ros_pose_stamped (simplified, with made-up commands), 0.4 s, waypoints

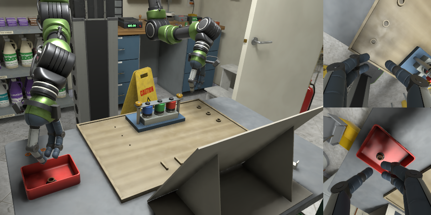R 758 -417 95, 17 -5 -98, -68 72 -16, 15, tips 0 -17 146, 12 16 147, -12 16 147. L 561 198 106, 0 0 -100, 50 -87 0, 31, tips 0 25 146, 12 -23 147, -12 -23 146. Base. Camera 1354 -480 523, -74 49 -45, 52 85 7
right_pose: {position: {x: 0.7576, y: -0.4168, z: 0.0951}, orientation: {x: -0.371, y: 0.924, z: -0.056, w: 0.070}}
right_gripper: {position: 0.0154}
right_thumb: {thumb_x: 0.0000, thumb_y: -0.0169, thumb_z: 0.1460}
right_index: {index_x: 0.0115, index_y: 0.0156, index_z: 0.1466}
right_middle: {middle_x: -0.0115, middle_y: 0.0156, middle_z: 0.1469}
left_pose: {position: {x: 0.5609, y: 0.1984, z: 0.1061}, orientation: {x: 0.966, y: 0.260, z: 0.000, w: 0.001}}
left_gripper: {position: 0.0305}
left_thumb: {thumb_x: 0.0000, thumb_y: 0.0246, thumb_z: 0.1457}
left_index: {index_x: 0.0115, index_y: -0.0230, index_z: 0.1468}
left_middle: {middle_x: -0.0115, middle_y: -0.0230, middle_z: 0.1464}
base: {forward: 0.0000, left: 0.0000, turn_left: 0.000}

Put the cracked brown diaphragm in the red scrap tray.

right_pose: {position: {x: 0.7036, y: -0.4006, z: 0.1320}, orientation: {x: -0.371, y: 0.928, z: -0.024, w: 0.035}}
right_gripper: {position: 0.0650}
right_thumb: {thumb_x: 0.0000, thumb_y: -0.0445, thumb_z: 0.1461}
right_index: {index_x: 0.0115, index_y: 0.0433, index_z: 0.1467}
right_middle: {middle_x: -0.0115, middle_y: 0.0429, middle_z: 0.1470}
left_pose: {position: {x: 0.5608, y: 0.1985, z: 0.1062}, orientation: {x: 0.966, y: 0.260, z: 0.000, w: 0.002}}
left_gripper: {position: 0.0307}
left_thumb: {thumb_x: 0.0000, thumb_y: 0.0248, thumb_z: 0.1457}
left_index: {index_x: 0.0115, index_y: -0.0228, index_z: 0.1467}
left_middle: {middle_x: -0.0115, middle_y: -0.0238, middle_z: 0.1463}
base: {forward: 0.0001, left: 0.0000, turn_left: 0.000}
